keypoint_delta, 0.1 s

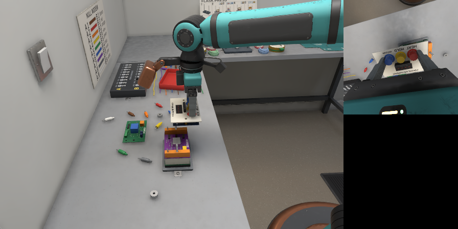R 47 411 663, 0 100 0, 2 0 -100, 83. Base. Camera 1372, -2 56 83, 100 4 0

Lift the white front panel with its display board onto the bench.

R531527560501499493500501512 B500500500
